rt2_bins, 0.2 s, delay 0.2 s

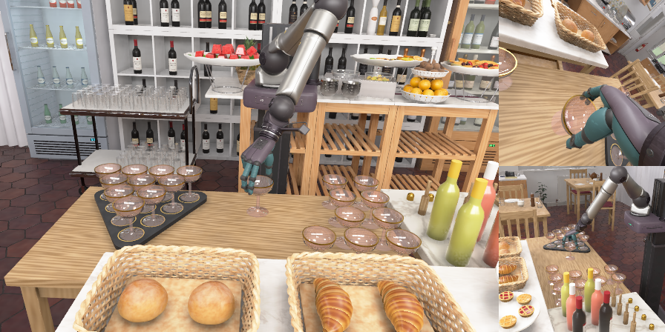R 553 29 165, 0 0 -100, 87 -50 0, 82, tips 14 -2 125, 24 97 126, 6 92 125, -10 42 57, -22 41 52. Base. Camera 1530 151 639, -91 -14 -39, -17 98 4

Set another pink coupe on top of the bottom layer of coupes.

0 123 92 140 128 128 121 78 128 128 128 128 128 128 128 128 128 128 128 128 128 128 128 128 128 128
